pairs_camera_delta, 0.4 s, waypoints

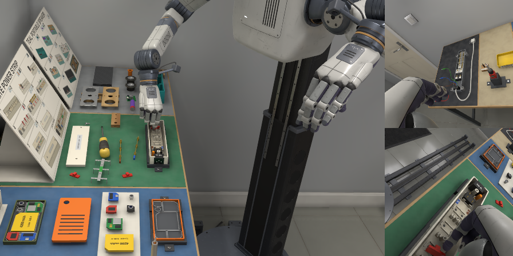R -137 -16 1627, -14 79 60, 27 61 -74, 1, tips 15 36 124, 16 59 125, 7 44 74, -10 40 66, -21 39 59. L 245 -28 871, -10 87 49, 78 -24 58, 96, tips 15 12 123, 21 -106 124, 4 -106 125, -13 -107 122, -28 -104 102. Base. Camera 846, 10 -87 -49

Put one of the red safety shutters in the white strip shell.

R: position x=-1 y=+6 z=+4 rotation rx=+0.0 ry=+0.0 rz=+0.1 grip=-1 thumb thumb_x=+1 thumb_y=+5 thumb_z=-1 index index_x=+1 index_y=-5 index_z=-1 middle middle_x=+0 middle_y=+0 middle_z=-3 ring ring_x=+0 ring_y=+0 ring_z=-3 little little_x=+0 little_y=+0 little_z=-2 | base forward=+0 left=+0 turn_left=+0.0
